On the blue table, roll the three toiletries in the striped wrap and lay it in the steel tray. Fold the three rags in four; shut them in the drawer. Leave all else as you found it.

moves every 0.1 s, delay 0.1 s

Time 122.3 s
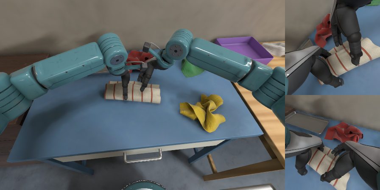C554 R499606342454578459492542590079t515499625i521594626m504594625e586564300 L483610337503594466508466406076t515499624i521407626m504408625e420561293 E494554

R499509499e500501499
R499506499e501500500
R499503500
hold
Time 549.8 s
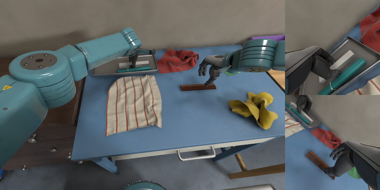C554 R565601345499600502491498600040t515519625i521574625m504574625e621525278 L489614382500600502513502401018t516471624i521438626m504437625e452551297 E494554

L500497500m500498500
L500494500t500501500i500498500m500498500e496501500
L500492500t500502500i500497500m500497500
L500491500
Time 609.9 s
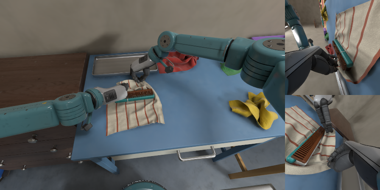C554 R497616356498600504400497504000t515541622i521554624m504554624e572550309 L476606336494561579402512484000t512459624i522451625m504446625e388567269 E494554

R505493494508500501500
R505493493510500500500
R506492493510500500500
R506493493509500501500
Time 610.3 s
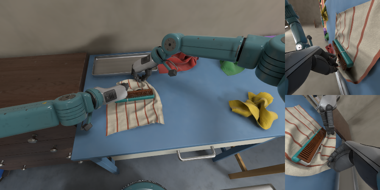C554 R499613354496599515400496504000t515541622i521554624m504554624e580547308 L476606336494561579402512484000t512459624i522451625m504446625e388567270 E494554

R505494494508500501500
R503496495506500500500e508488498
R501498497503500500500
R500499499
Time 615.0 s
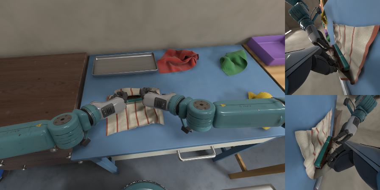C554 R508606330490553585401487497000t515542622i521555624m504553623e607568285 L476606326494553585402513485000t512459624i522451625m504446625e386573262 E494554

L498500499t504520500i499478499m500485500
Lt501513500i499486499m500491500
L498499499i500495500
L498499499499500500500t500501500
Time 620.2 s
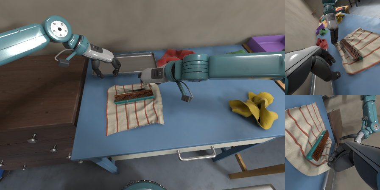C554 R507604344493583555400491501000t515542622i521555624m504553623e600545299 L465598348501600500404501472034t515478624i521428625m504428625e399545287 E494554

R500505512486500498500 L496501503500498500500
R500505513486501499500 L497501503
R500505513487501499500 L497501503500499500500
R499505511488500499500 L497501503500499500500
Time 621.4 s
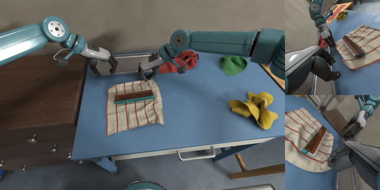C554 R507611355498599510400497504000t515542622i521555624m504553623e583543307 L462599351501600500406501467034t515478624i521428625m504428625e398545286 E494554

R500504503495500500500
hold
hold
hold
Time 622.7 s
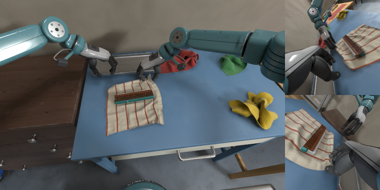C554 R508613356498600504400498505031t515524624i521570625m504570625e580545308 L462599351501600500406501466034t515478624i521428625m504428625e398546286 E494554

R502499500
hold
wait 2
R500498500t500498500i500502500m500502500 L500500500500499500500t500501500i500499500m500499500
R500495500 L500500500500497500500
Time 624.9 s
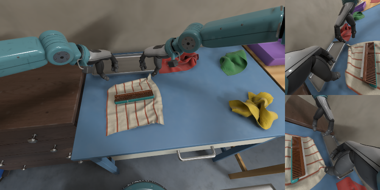C554 R507600356483598497425489565036t515522625i521572625m504572625e587524305 L468599350518598501453509413036t515479624i521428625m504427625e392542282 E494554

R497500498495518504500e502504500 L505501499496483496500
R498499498495518504500e510517499 L505501499497483496500
R499500499495518503500 L505501499497483496500
R498500500496518503500 L505501499497483496500
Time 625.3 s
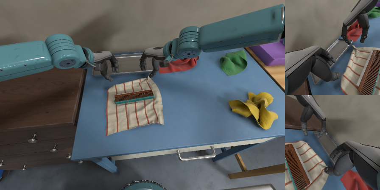C554 R505600354477597496444490582036t515522625i521572625m504572625e588525305 L470599349523597501476506403036t515479624i521428625m504427625e394544283 E494554

R497500499496518503500 L504501499496483496500e506503505
R498499499496518503500 L505502498496484496500e507502505
R498499499496515503500 L505501499497487497500
R498499499498510503500 L503501499498490497500
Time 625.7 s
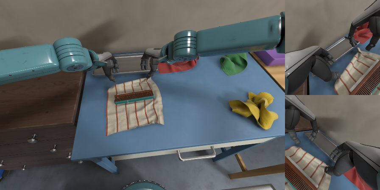C554 R505600354472596496468494594036t515522625i521572625m504572625e589530305 L472600349528596502501502400036t515479624i521428625m504427625e396546285 E494554

R499501499499505501500 L501501500
hold
hold
R500500500
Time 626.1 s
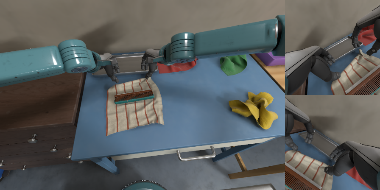C554 R504600354469595497477496597036t515522625i521572625m504572625e589532305 L473600349531595503510500400036t515479624i521428625m504427625e397547285 E494554

R500500499t500504500i500497500m500497500 L500500499t500498500i500503500m500502500
R501499494501498499500t500506500i500495500m500495500 L500499494501503502500t500495500i500505500m500504500
R503498488501495497500i500495500m500495500 L499498488501506504500i500505500m500504500
R504496481502492495500t500504499m500499499 L499496480502509506500t500496500m500504500
R505495476503490494500t501511497i500493498m500496499 L498495474502512507500i500502500m500501500
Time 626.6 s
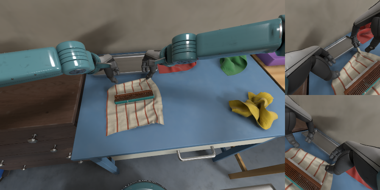C554 R505600350472596497472495596025t515527625i521567625m504568625e590531305 L473600345527596503504502400027t515474624i521432625m504431625e396547285 E494554

R506496473503489493500t500499500i500499500m500499500e508488495 L498496472502514507500t501490498i500507498m500503499
R506498473503489492500t500497501e506488496 L499498472502514508500t500499500i500502500m500501500
R504502474503489493500i500503501e504492497 L500502473502514508500t500493498i500505498m500503499e493493495
R503506475502489493500 L501506475501514507500t499504501i500497501m500500501e494494496
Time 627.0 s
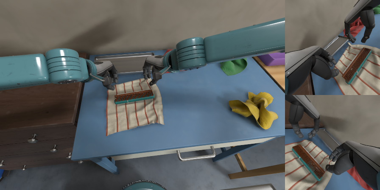C554 R507598339483599498457494590022t515528624i521565625m504566625e593527303 L472598333517599502484505401019t516469623i521437625m504434625e392544282 E494554

R503509475502489493500 L502509476501514507500
R503511475502489493500 L502511476501514508500
R503511476502490493500 L502511476501514508500
R502512477502490493500 L502512476500514507500
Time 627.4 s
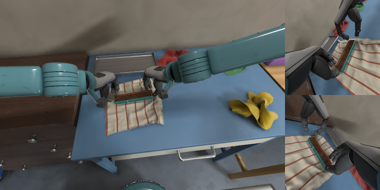C554 R509602329493600500443496582024t515527624i521566625m504566625e594526302 L472602323506600502463504407023t515472624i521434625m504434625e390543280 E494554

R501516480502490495500 L502516480500513505500
R502521483501491497500e498508502 L502520484500511503500
R502522488500492498500 L501522488500508501500
R501520492500494499500 L501521492500506500500
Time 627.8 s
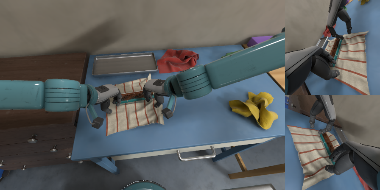C554 R510610321500600502432498573024t515527624i521566625m504566625e593528303 L473610315500600502447501415023t515472624i521434625m504434625e389545279 E494554

R500515496500496500500 L500516496500504500500
R500510499 L500509499
R500505500 L500505500
R500503500 L500503500
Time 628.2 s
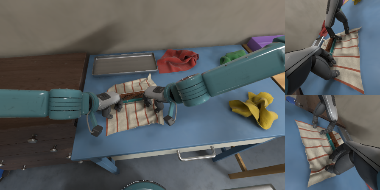C554 R510615319500600502428499570024t515527624i521566625m504566625e593533303 L473615313500600502443502418023t515472624i521434625m504434625e389549278 E494554

R500502500
L500501500
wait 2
R500501499 Lt501501500
R500501498 L500501498
R501501495t500499500 L500501496
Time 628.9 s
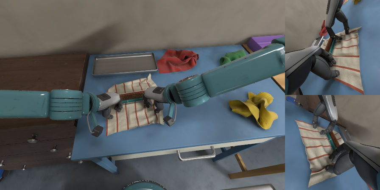C554 R510616319500600502428499570023t515528624i521566625m504566625e593533304 L473616313500600502443502418023t515472624i521434625m504434625e389550278 E494554

R501502493t500499500 L501501494
R501502492 L501501493t501501501
R501501492 L501501492
R501502491t501497501 L500501492t501502501
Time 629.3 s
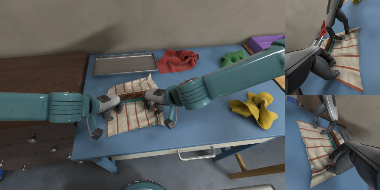C554 R510616317500600502428499570022t514529624i521566625m504566625e593534303 L473616311500600502443502418023t515472624i521434625m504434625e389550278 E494554

R501502491 L501502492
R501502491 L501502493
R501502492 L501501493t501503501
R501502491t501496501 L500501492t501504501
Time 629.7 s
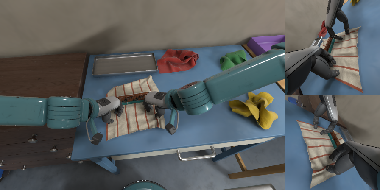C554 R511616313500600502428499570022t514529624i521567625m504566625e594535303 L473616308500600502443502418022t515471624i521434625m504434625e388551277 E494554

R501502491t502496501 L500501492
R501502491 L501502493
R502502491t502496501 L501502493t501503500
R502502491t502495501 L501502492
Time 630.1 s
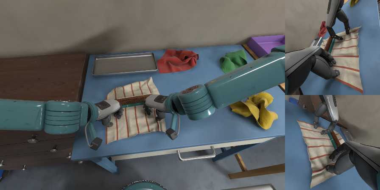C554 R511616310500600502428499570023t515528624i521567626m504566625e594536303 L473616306500600502443502418023t515472625i521434625m504434625e388552277 E494554

R501502491 L501501492
R501502492 L501501493t501503500
R501502494 L500501494t501503500
R501502496500501500500
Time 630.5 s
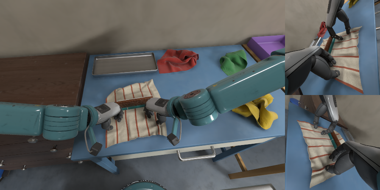C554 R511616307500600502428499570024t515527624i521567625m504566625e595538303 L474616302500600502443502418024t515473624i521434625m504434625e388553276 E494554

L500501499
hold
Rt501496500 Lt500501501
hold
R500500499t501492500i500504500m500504500 L500500500t500505501i500496500m500496500
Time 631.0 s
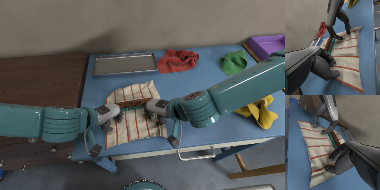C554 R512616306500600502429499570025t515527624i521567625m504566625e595538303 L474616302500600502443501418025t515474624i521434625m504434625e388553276 E494554

R500498499t501491500 L500498500t500506500
R500494499500500501500 L500494500t500506500
R500489500t500499500 L500489500t500502500
R500486502500499500500t499504500 L500486502t500498500i500499500
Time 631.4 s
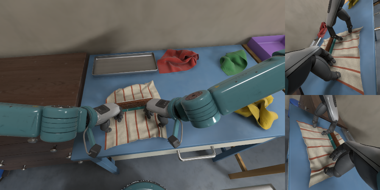C554 R512614305500600502429499570037t516518624i521570626m504570625e595538302 L474614301500600502443501418034t515479625i521430625m504430626e388553276 E494554

R500484506499498500500 L500484506500501500500
R499482512500497500500 L499483510499502500500
R499481518500496500500e502476497 L498481515499504500500
R499481522500495500500t500501500e502474496 L498480518500505500500
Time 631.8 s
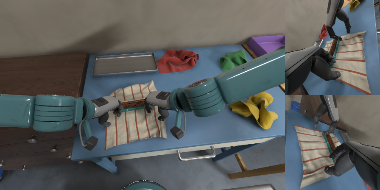C554 R511607309500600502426499568033t515522624i521571626m504570625e597532301 L474607304500600501442501419032t515477625i521430625m504430626e387548277 E494554

R499481525500494500500e499475496 L498481520500505500500
R498486526500493500500e496479498 L498486522500506500500
R498494528500490500500e494484500 L497494524500507500500e501488502
R497499531500488500500e493492502 L497499526500507500500e503490503
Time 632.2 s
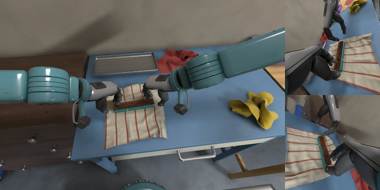C554 R511600319500600501420499560032t515523624i521571626m504570625e597521300 L473600313500600501435501424032t515477625i521430625m504430626e386540277 E494554

R497501532500487500500e493500504 L498501526500508500500e504493504
R497503532500487500500e493507506 L497503527500508500500e507496506
R497502532500487500500e493511506 L497503527501507500500
R497502531501487500500e493518507 L497502526501507500500
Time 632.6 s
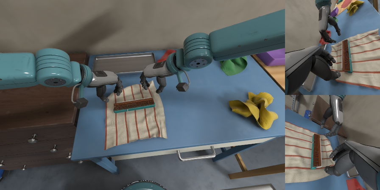C554 R510601333499600501410499544032t515523624i521571626m504570625e593520301 L472601325500600501427500432032t515477625i521430625m504430626e388538279 E494554

R497502531501487499500 L497501526500508500500
R497502528500488500500 L497502524500507500500
R497502521500491500500 L498502519501505500500
R499501512500494500500 L499501511501503500500
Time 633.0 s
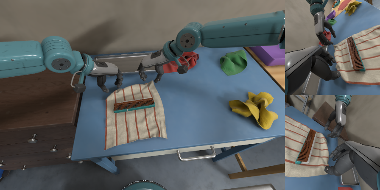C554 R508602346499600500404499528032t515523624i521571626m504570625e590529304 L470602335500600501420501440032t515477625i521430625m504430626e391537282 E494554

R500500505
L500500501
hold
hold
R499501501501498500500 L499500506500504501500
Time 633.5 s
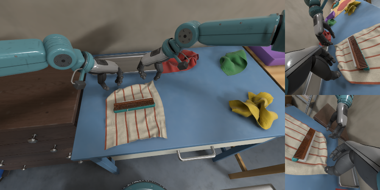C554 R508602348500600500403500525032t515523624i521571626m504570625e588532305 L470602337500600502419501441032t515477625i521430625m504430626e393537283 E494554

R499503502502496500500 L499499512499508501500
R498506502502494500500 L500499520499512501500
R498507502501493500500 L500499525500514501500
R498508502501492500500 L500499528500516500500
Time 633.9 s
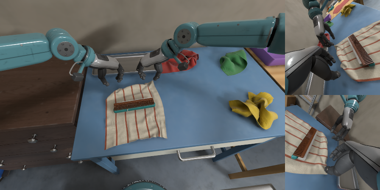C554 R508604349500600503402499518032t515523624i521571626m504570625e588534306 L470601343499600501412500452032t515477625i521430625m504430626e396539285 E494554

R498508502501492500500 L501499529500517500500
R499510502501493500500 L502501529501517500500
R499510503501495500500 L503501529501516501500
R499508502500496500500 L502501524501513501500
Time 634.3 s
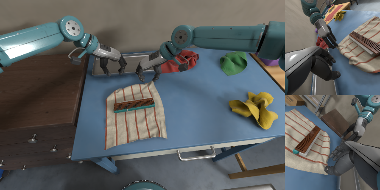C554 R507607350499600504400499507032t515523624i521571626m504570625e586539306 L471601355500600501403500475032t515477625i521430625m504430626e407544291 E494554

R499506501500497500500 L501501518501510500500
L500501510
hold
R500500500 L499500501500500501500
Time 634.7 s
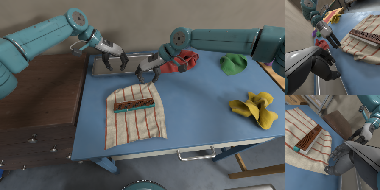C554 R507609350499600504400499504032t515523624i521571626m504570625e584542307 L472602361500600501401500487032t515477625i521430625m504430626e420546296 E494554

hold
L500500500
Rt500499500i500501500m500501500
R498502500
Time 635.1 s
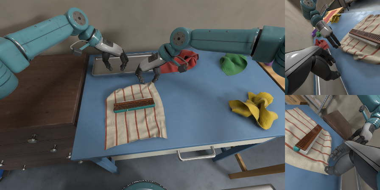C554 R507609350499600504400499504032t515523624i521571626m504570625e584542307 L472602361499600501401499487032t515477625i521430625m504430626e420546296 E494554

R496503500500499499500 L499499499500499500500
R494505500 L498499498500498500500
R492507499499498500500e490501503 L497499498500498499500
R492508499499498500500e490502503 L498499498501498499500e492496498
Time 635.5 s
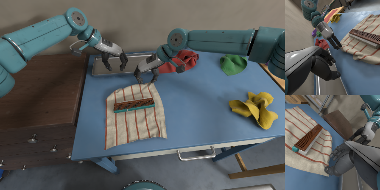C554 R505611350500600504400500503034t515522624i521571626m504571625e583542307 L471601361499600502401499485032t515477625i521430625m504430626e419546296 E494554

R493507500 L498499497500498500500
R495506499500499500500 L498499497500497500500
R498506499 L498499496500497500500
R499506500 L498499496500496500500
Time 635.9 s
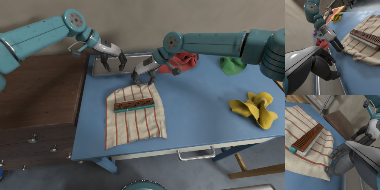C554 R502614350500600503400500501034t515522624i521571626m504571625e579544308 L470601360500600502402500482032t515477625i521430625m504430626e415545295 E494554

R499505500 L498499496500496500500
R499504500 L498499497
R499503500 L498500498500498500500
R500502500 L499500499
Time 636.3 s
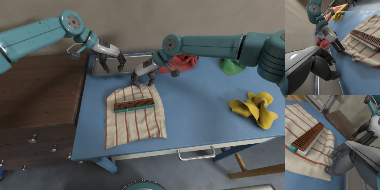C554 R502616350500600503400500501034t515522624i521571625m504571625e578545308 L469600358500600502403500477032t515477625i521430625m504430626e411544294 E494554

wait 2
Rt500503500i500497500m500498500
R500503500t500505500i500495500m500495500
R499504500i500495500
R499504500t500504500i500495500m500495500
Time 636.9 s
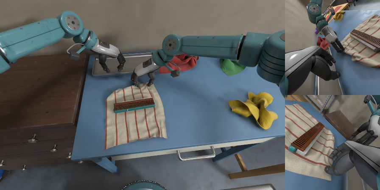C554 R502616350499600503400499501030t515524624i521569625m504569625e578545308 L469600358499600502403500476032t515477625i521430625m504430626e411544293 E494554

R499505500t500504500i500495500m500495500
Rt500504500i500494500m500495500
R500505499t500505500i500494500m500495500
R500505499t500505500i500494500m500495500
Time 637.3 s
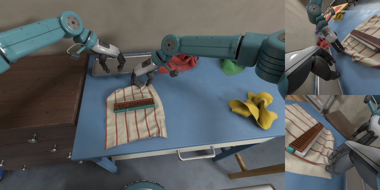C554 R501616350499600503400499501021t515527624i521564626m504563625e577546309 L469601358499600502403500476032t515477625i521430625m504430626e411544293 E494554

R500505499t500505500i500493500m500495500
R500505499t500505500i500493500m500495500
Rt500505500i500493499m500495500
R501506499t500505500i500492499m500495500
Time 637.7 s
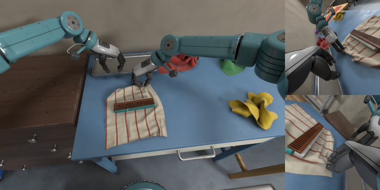C554 R500616350499600503400499501009t515533625i521557626m504557625e577546309 L469601358499600502403500476032t515477625i521430625m504430626e411544293 E494554

R500505500t500506500i500493499m500495500
Rt500506500i500494499m500495500
Rt500507500m500495500
Rt500506498i500497499m500499499
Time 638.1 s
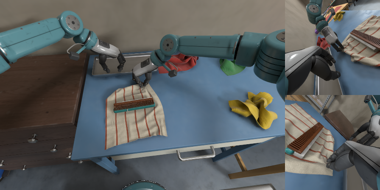C554 R500616350500600503400500501000t515536625i521550625m504550626e576546309 L469600358499600502403500476032t515477625i521430625m504430626e411544294 E494554

Rt501513496i499492497m500496498
Rt501519493i498489495m501494497
R500505499t501521493i498488495
hold
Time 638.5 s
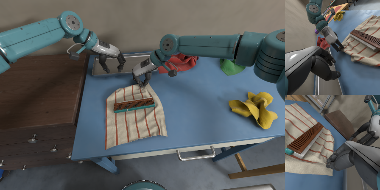C554 R500616350500600503400500501000t515536626i521549625m504548625e576545309 L469600358499600502403500476032t515477625i521430625m504430626e411544294 E494554

hold
hold
R501503499
R501501499
R501499498501500501500
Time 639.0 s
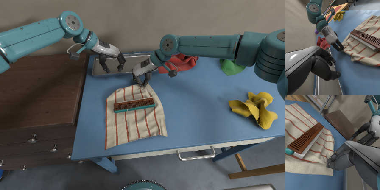C554 R500616350500600503400500501000t515537626i520549625m505548625e577545309 L469601358499600502403500476032t515477625i521430625m504430626e411544293 E494554

R501496497502500501500
R501494497502500501500
R501493498
R501495499501500501500
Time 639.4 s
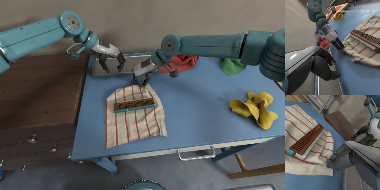C554 R500614348499600506400499501000t515537626i520549625m505548625e579544308 L469600358499600502403500476032t515477625i521430625m504430626e411544293 E494554

R501496499
hold
hold
hold
